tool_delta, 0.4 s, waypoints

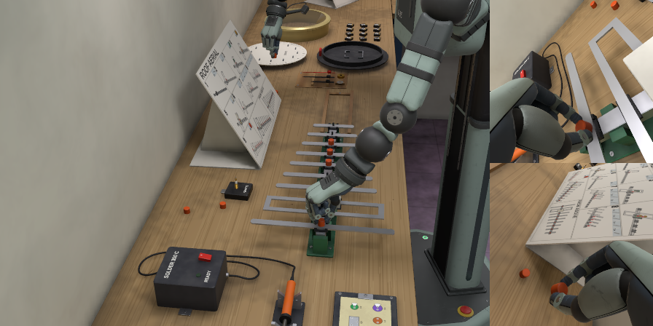R 61 716 1898, 0 100 0, -43 0 -90, 4, tips 13 27 104, 13 50 105, 6 38 52, -9 36 47. L 123 763 1049, 0 100 0, 100 0 9, 4, tips 13 -28 104, 13 -50 105, 5 -37 53, -8 -36 47. Base. Camera 1638, -2 51 86, 100 5 0

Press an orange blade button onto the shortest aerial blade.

R500500500500500500496t501508498i501493498m500500500r500500500 L500500504500500500496t501493498i501506498m500500500r500500500 B500500500
